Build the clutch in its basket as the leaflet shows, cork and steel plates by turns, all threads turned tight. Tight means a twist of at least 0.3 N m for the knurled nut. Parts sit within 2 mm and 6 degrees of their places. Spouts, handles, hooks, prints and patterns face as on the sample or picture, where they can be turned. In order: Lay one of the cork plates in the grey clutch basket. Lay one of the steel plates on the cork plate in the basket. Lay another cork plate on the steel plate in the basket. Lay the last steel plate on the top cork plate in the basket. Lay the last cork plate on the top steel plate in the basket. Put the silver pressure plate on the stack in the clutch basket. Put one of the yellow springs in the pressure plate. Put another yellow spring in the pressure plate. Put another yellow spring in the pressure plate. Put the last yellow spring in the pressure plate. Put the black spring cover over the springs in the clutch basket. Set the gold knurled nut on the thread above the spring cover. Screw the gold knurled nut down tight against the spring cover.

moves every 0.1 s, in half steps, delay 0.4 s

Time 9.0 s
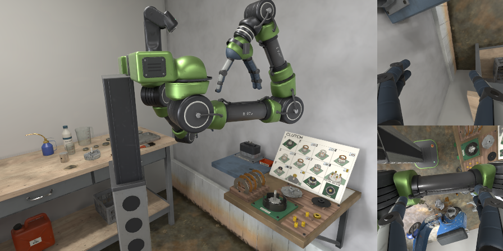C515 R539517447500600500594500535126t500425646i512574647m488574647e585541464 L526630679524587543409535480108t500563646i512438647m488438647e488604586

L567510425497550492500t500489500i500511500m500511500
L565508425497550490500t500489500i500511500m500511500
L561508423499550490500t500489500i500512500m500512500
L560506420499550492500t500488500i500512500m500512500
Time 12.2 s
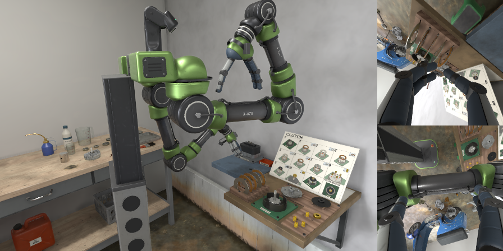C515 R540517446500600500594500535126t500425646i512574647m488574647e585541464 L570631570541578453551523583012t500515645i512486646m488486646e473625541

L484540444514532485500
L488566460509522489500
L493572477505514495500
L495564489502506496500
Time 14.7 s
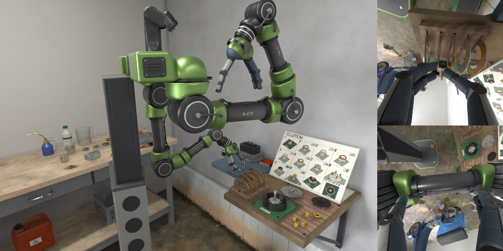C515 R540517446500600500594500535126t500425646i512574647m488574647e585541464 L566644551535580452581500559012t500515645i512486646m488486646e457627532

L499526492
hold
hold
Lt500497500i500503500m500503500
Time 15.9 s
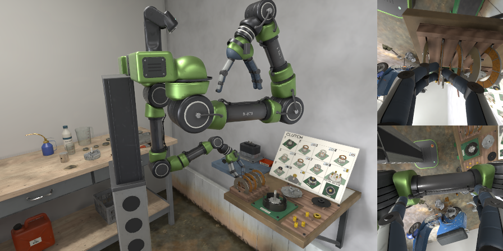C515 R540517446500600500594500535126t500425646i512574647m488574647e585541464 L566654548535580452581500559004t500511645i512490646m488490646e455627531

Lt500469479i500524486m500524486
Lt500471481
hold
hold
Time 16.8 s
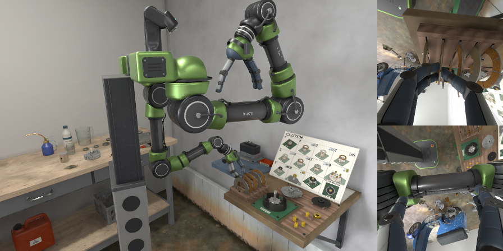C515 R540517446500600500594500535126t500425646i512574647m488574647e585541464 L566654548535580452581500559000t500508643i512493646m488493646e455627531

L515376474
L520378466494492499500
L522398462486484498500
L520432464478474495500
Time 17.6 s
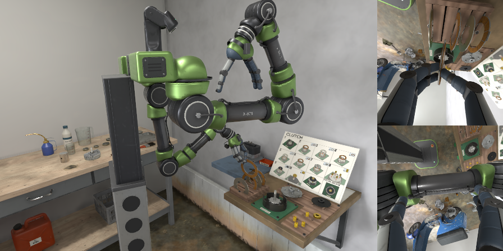C515 R540517446500600500594500535126t500425646i512574647m488574647e585541464 L570626543537579452579501562000t500507643i512493646m488493646e466627535

L509512475469460492500
L509512475469460492500
L509514475469460492500
L509512475469460492500
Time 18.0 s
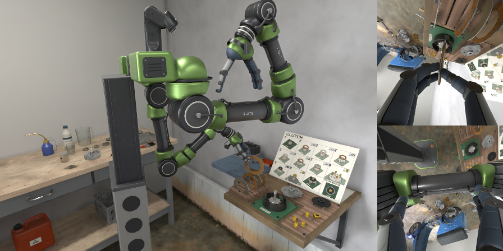C515 R540517446500600500594500535126t500425646i512574647m488574647e585541464 L573622537551568448563511577000t500507643i512493646m488493646e461627533

L509512475469460492500
L509512475467460492500
L509512475467462492500
L511512473467462492500
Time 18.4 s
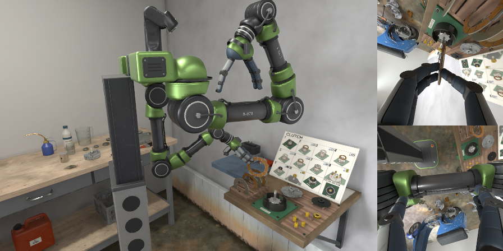C515 R540517446500600500594500535126t500425646i512574647m488574647e585541464 L576624533566556450545524586000t500507643i512493646m488493646e454627532

L511512473469460492500
L511512473469460492500
L509512473469460492500
L509510473467460492500
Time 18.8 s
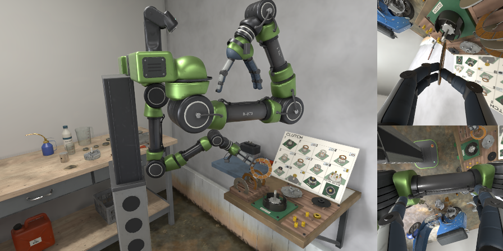C515 R540517446500600500594500535126t500425646i512574647m488574647e585541464 L578626529578545457527539588000t500507643i512493646m488493646e449627532

L509512473467460492500
L511512473467460492500
L511510473469460492500
L511510473469460492500
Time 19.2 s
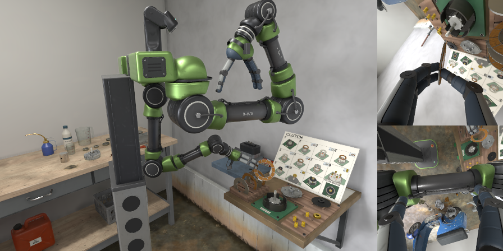C515 R540517446500600500594500535126t500425646i512574647m488574647e585541464 L580628525589534469509554584000t500507643i512493646m488493646e447626534

L511510473469462492500
L511510473469462492500t500474484i500524486m500525486
L511510473469462492500
L511510471467460492500
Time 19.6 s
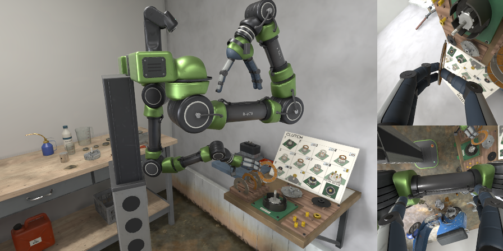C515 R540517446500600500594500535126t500425646i512574647m488574647e585541464 L582630521595527482495567574000t500507643i512493646m488493646e448627535

L511510471467460492500
L513510471467460492500
L513510473468460494500
L513510473468462494500
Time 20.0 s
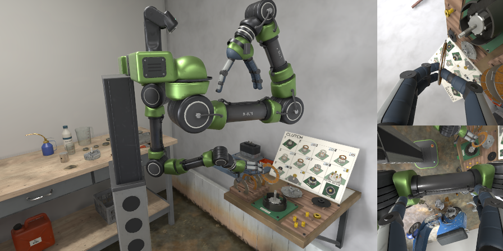C515 R540517446500600500594500535126t500425646i512574647m488574647e585541464 L584632517598521500483579559000t500507643i512493646m488493646e453627534

L513510473468462494500
L511510473469462492500
L513510473469460492500
L513508473467460492500
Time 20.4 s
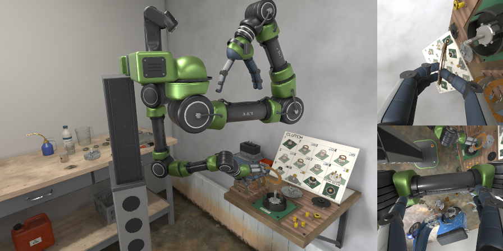C515 R540517446500600500594500535126t500425646i512574647m488574647e585541464 L587634513596519521475590535000t500507643i512493646m488493646e463627530

L513510473467460492500
L513514473469462492500
L511522475470464495500
L508532481478472495500
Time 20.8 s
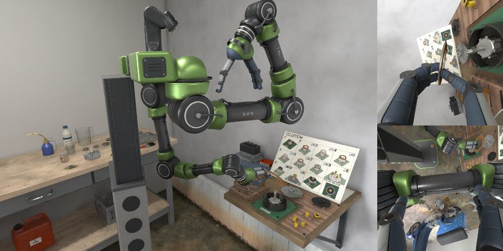C515 R540517446500600500594500535126t500425646i512574647m488574647e585541464 L589636509590520538473596513000t500507643i512493646m488493646e471626525

L503536490486484496500
L500528496t500474485i500525485m500525485
L498516500496498500500
hold
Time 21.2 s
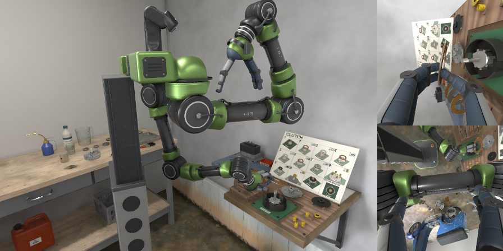C515 R540517446500600500594500535126t500425646i512574647m488574647e585541464 L592639505581525553477597490000t500507643i512493646m488493646e478624520

hold
hold
hold
hold
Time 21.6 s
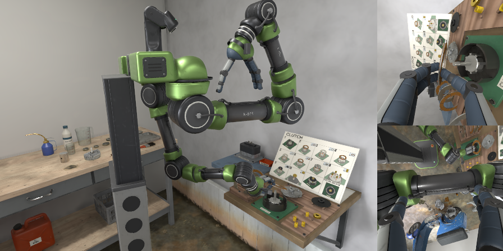C515 R540517446500600500594500535126t500425646i512574647m488574647e585541464 L592643504578526556479596485000t500507643i512493646m488493646e479624520

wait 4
L496498502
hold
hold
L498498502
hold
hold
L498512502502500498500
L498528502502498496500
L498550502505498495500
L498564500505498495500
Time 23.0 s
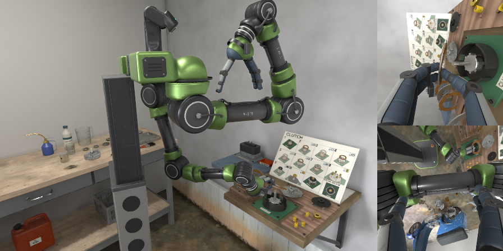C515 R540517446500600500594500535126t500425646i512574647m488574647e585541464 L592643504578527556478596484000t500507643i512493646m488493646e479624520

L498566500t500475486
L498556500504498496500
L498544500
L498534500
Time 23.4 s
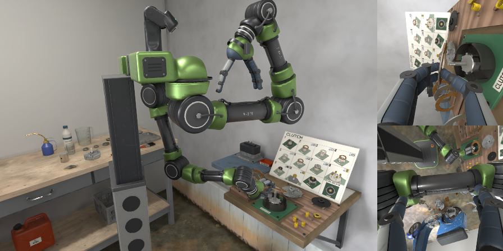C515 R540517446500600500594500535126t500425646i512574647m488574647e585541464 L592650504578524558481597486000t500507643i512493646m488493646e479624520

L496528500
L496524502
L498524502
L498522502
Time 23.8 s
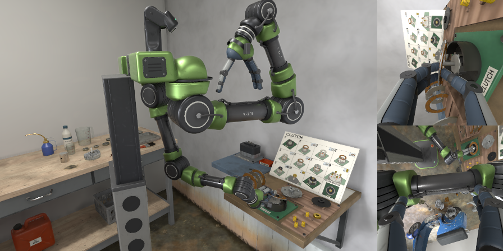C515 R540517446500600500594500535126t500425646i512574647m488574647e585541464 L592658504578522559482598488000t500507643i512493646m488493646e479624520

hold
L498506500t500480489i500520489m500519489
L498500500496500504500t500493497i500507497m500507497
L500498500493500507500t500501500i500499500m500499500
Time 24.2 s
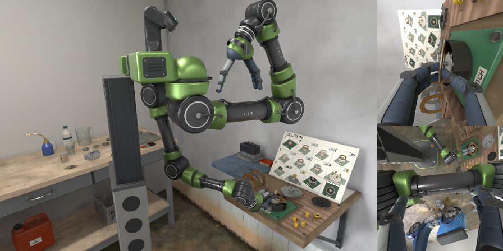C515 R540517446500600500594500535126t500425646i512574647m488574647e585541464 L592662504578521559482598488000t500508644i512493646m488494645e479624519

L500498502488500513500t500502500i500498500m500498500
L502498504488500515500t500503500i500497500m500497500
L502500504488500517500t500503500i500496500m500496500
L502500502488500517500t500510500i500490500m500490500
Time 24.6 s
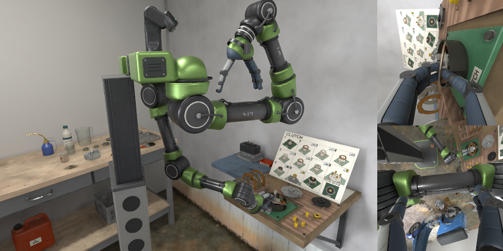C515 R540517446500600500594500535126t500425646i512574647m488574647e585541464 L592664504578524558481597486000t500509644i512492646m488493646e479624519

L500502502488500517500t500512501m500491501
L500504502488500515500t500511501i500493501m500493501
L498506502488500515500t500508501
L496506500488500515500
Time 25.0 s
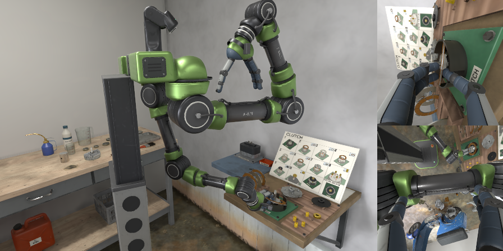C515 R540517446500600500594500535126t500425646i512574647m488574647e585541464 L593664504575535556472594480010t500515644i512487646m488487646e481623520

L492506497490500515500t500501500m500499500
L489506495493500511500
L485506492495500507500t500499500
L481506490496500504500
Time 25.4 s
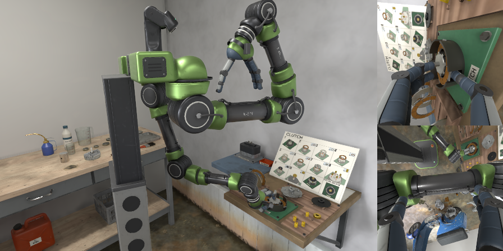C515 R540517446500600500594500535126t500425646i512574647m488574647e585541464 L593666504572545554464589474029t500526646i512481647m488481647e483623520

L479504488t500500501
L479504488
L479502488
L479502488
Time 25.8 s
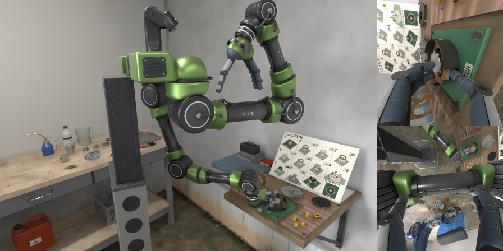C515 R540517446500600500594500535126t500425646i512574647m488574647e585541464 L591667503569550552459586470025t500523645i512481647m488480647e483623520

Lt500499500
Lt500498500
L496498500
hold
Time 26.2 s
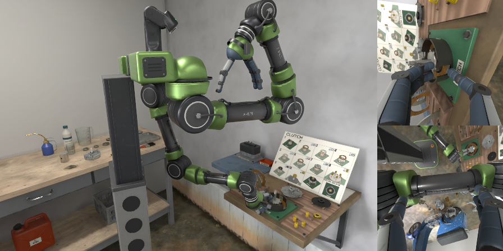C515 R540517446500600500594500535126t500425646i512574647m488574647e585541464 L588667501569551552459586470026t500523646i512481647m488480647e481623520

hold
L487490492
L473478487502502500500t500495500i500505500m500504500
L458450495506512503500t500494500m500505500
L448424512511524507500t500499500i500501500m500501500
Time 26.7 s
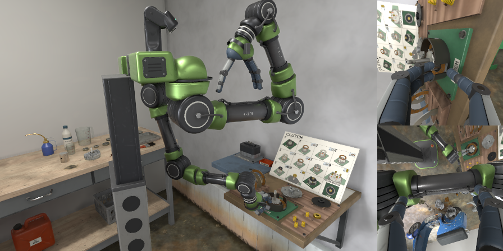C515 R540517446500600500594500535126t500425646i512574647m488574647e585541464 L587668500569551552459586470024t500522646i512481647m488480647e480623520

L448408532517534510500t500493497i500506498m500505498
L453410543521538510500t500498500i500501500m500502500
L463426544523540511500
L471444539523542511500
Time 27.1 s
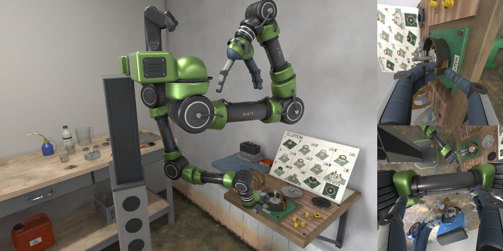C515 R540517446500600500594500535126t500425646i512574647m488574647e585541464 L583663499570551550457586473016t500517646i512484647m488484647e478624520

L478460534523542511500
L480470532525544511500
L483478528525544509500
L485484526523544511500
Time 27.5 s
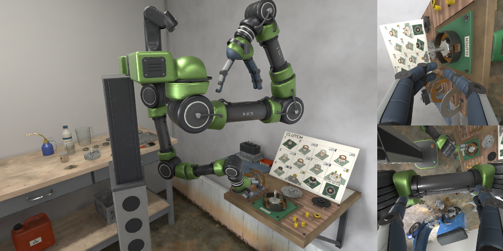C515 R540517446500600500594500535126t500425646i512574647m488574647e585541464 L575648506578550537447585496013t500515646i512486647m488485647e468626527

L487490525523542511500
L489492525523542511500
L489494525523544511500
L489494523523544511500
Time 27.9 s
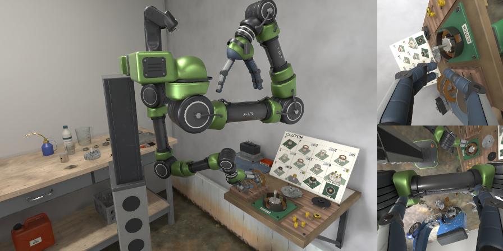C515 R540517446500600500594500535126t500425646i512574647m488574647e585541464 L573644510583551524444580521013t500515646i512486647m488486647e463627530

L489494523523544511500
L489494523523544511500
L489494523523544511500
L489494523523544511500
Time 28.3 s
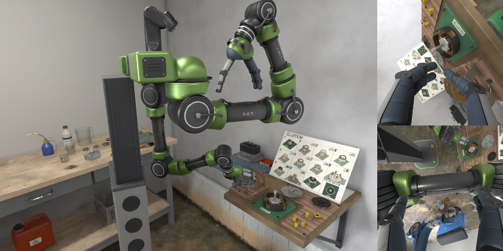C515 R540517446500600500594500535126t500425646i512574647m488574647e585541464 L572643514583554511447574541013t500515646i512486647m488486647e460627532

L490494521523544511500
L492494521523544511500
L491494523523544511500
L491494523525544511500
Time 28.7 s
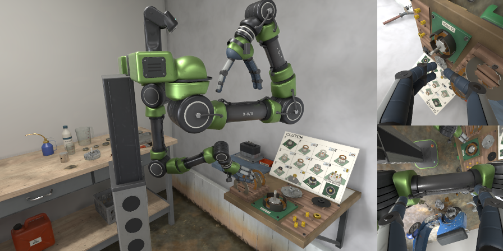C515 R540517446500600500594500535126t500425646i512574647m488574647e585541464 L570642518580559496457562565013t500515646i512486647m488486647e455627534

L491494523525542511500
L492494521523542511500
L492492521523544511500
L492492521523544511500
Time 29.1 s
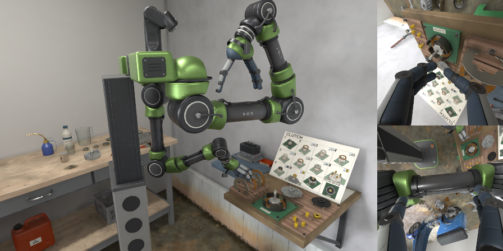C515 R540517446500600500594500535126t500425646i512574647m488574647e585541464 L569642521575565486470552580013t500515646i512486647m488486647e454627534

L492494521523544511500
L492494521523544511500
L492494521523544511500
L492492521523544511500
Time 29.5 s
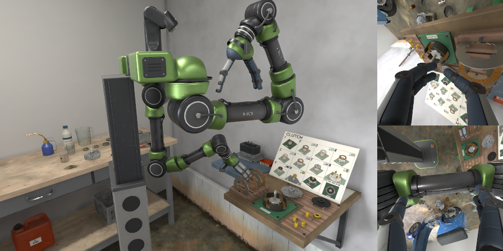C515 R540517446500600500594500535126t500425646i512574647m488574647e585541464 L568641524566572477489539591013t500515646i512486647m488486647e454627533

L492494521523544511500
L492494521523544511500
L492494519523544511500
L492494521523544511500
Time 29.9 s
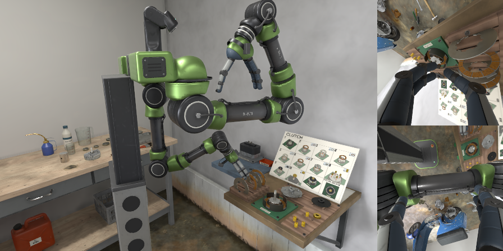C515 R540517446500600500594500535126t500425646i512574647m488574647e585541464 L566640528553580471514525596013t500515646i512486647m488486647e456627533

L492494519523544511500
L492494521523544511500
L492494519523544511500
L492494519523544511500
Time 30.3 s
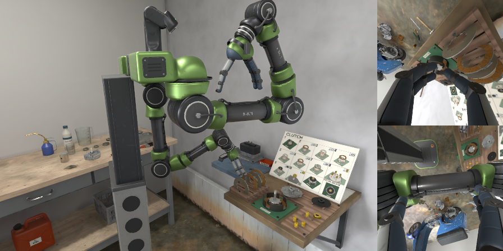C515 R540517446500600500594500535126t500425646i512574647m488574647e585541464 L565640531540587470536515592013t500515646i512486647m488486647e459627533

L492494519523544511500
L492494519523544511500
L492500519523542511500
L494508517521540510500
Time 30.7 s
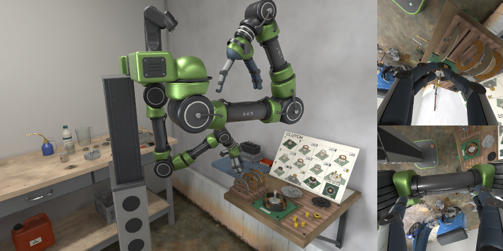C515 R540517446500600500594500535126t500425646i512574647m488574647e585541464 L564639534528592473555507583013t500515646i512486647m488486647e461627533

L494522513517530508500
L495530507509520505500
L496526504
hold
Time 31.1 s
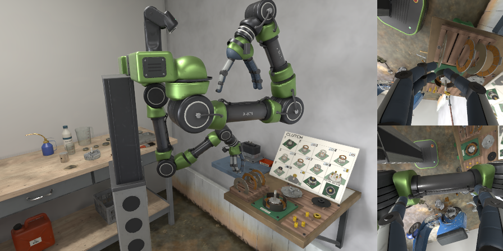C515 R540517446500600500594500535126t500425646i512574647m488574647e585541464 L562639538516597480574501567013t500515646i512486647m488486647e464627533

hold
hold
L498500500
hold
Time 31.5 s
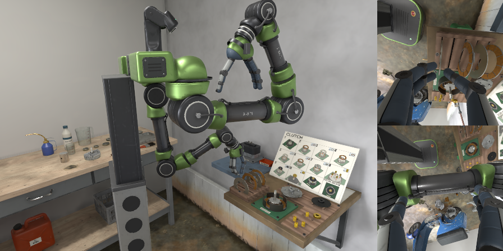C515 R540517446500600500594500535126t500425646i512574647m488574647e585541464 L562643539511598484581500558013t500515646i512486647m488486647e464627533

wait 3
L498508498
L500520496
L501532494502500498500
L503538494
L501538494
L500534496
